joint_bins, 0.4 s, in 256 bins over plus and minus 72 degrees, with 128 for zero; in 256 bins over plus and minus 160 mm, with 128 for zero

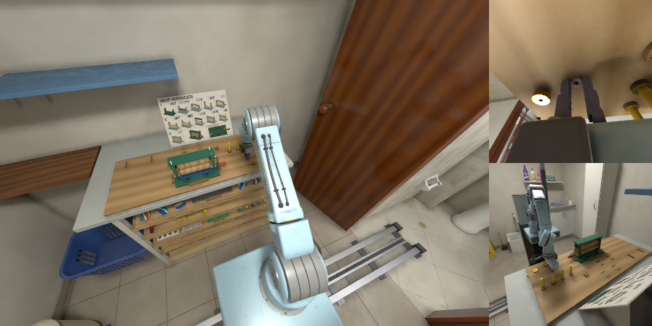R joints 7 55 -4 79 -10 54 -118, 663 -105 880, -1 -1 -100, 100 1 -1, 17. Torso joints 555. Base. Camera 16 156 1544, 65 -25 -72, -35 -94 0

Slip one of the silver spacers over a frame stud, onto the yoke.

126 119 128 127 124 139 127 1 128 128 128 128
